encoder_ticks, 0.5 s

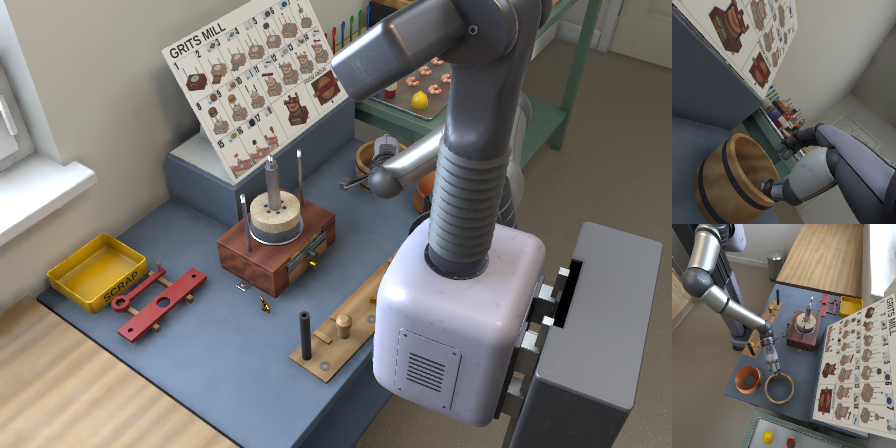R joints 72 87 61 92 -1 68 -45, 376 -610 867, 20 -55 -81, 28 -76 58, 36, tips 13 15 104, 19 64 105, 5 64 105, -8 34 55. Torso joints 826. Base. Camera -55 506 1795, 32 -65 -69, -90 -44 -1
2862,3034,2738,3089,2035,2825,1541,36,13,15,104,19,64,105,5,64,105,-8,34,55,826,0,0,2048

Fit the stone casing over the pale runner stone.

2847,3011,2723,3060,2034,2819,1572,36,13,15,104,19,64,105,5,64,105,-8,34,55,826,0,0,2048
